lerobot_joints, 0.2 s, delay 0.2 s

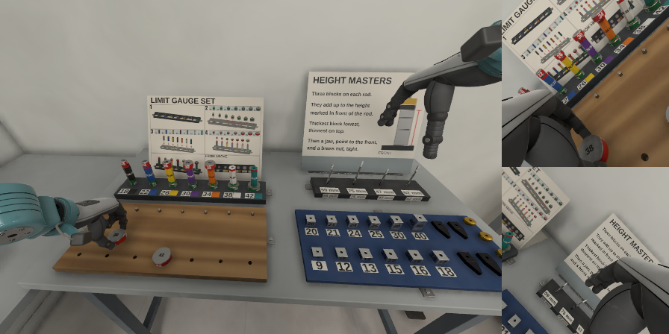R joints 96 55 -41 113 74 -111 46, 480 -291 303, 0 0 -100, 100 0 0, 96, tips 15 -12 123, 21 106 124, 4 106 125. L joints 93 76 -93 126 54 -59 55, 479 304 50, 0 -1 -100, -100 10 0, 21, tips 15 -21 125, 15 -69 125, 7 -44 68. Torso joints 262. Base. Camera 174 -4 464, 81 -4 -59, -5 -100 0
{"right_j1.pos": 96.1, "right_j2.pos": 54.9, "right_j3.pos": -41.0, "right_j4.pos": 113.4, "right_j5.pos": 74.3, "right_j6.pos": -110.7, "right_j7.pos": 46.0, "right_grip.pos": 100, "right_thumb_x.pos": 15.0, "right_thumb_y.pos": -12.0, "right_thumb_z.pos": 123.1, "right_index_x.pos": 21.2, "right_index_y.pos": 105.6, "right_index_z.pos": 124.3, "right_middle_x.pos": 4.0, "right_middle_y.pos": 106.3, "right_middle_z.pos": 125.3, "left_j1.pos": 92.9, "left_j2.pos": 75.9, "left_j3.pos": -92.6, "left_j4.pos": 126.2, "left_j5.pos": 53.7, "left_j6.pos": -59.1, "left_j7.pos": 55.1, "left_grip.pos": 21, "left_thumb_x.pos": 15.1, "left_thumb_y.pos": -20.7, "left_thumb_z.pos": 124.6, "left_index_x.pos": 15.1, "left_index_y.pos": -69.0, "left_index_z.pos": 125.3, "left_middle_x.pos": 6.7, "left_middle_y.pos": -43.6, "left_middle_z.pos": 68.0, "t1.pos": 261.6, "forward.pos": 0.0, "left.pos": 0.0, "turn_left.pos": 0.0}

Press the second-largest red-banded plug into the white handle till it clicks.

{"right_j1.pos": 96.2, "right_j2.pos": 54.9, "right_j3.pos": -41.0, "right_j4.pos": 113.4, "right_j5.pos": 74.4, "right_j6.pos": -110.7, "right_j7.pos": 46.0, "right_grip.pos": 100, "right_thumb_x.pos": 15.0, "right_thumb_y.pos": -12.0, "right_thumb_z.pos": 123.1, "right_index_x.pos": 21.2, "right_index_y.pos": 105.6, "right_index_z.pos": 124.3, "right_middle_x.pos": 4.0, "right_middle_y.pos": 106.3, "right_middle_z.pos": 125.3, "left_j1.pos": 96.9, "left_j2.pos": 57.3, "left_j3.pos": -90.2, "left_j4.pos": 116.4, "left_j5.pos": 56.1, "left_j6.pos": -67.6, "left_j7.pos": 60.3, "left_grip.pos": 5, "left_thumb_x.pos": 16.4, "left_thumb_y.pos": -34.0, "left_thumb_z.pos": 121.7, "left_index_x.pos": 16.9, "left_index_y.pos": -57.0, "left_index_z.pos": 122.4, "left_middle_x.pos": 6.7, "left_middle_y.pos": -43.7, "left_middle_z.pos": 64.1, "t1.pos": 261.4, "forward.pos": 0.1, "left.pos": 0.0, "turn_left.pos": 0.0}
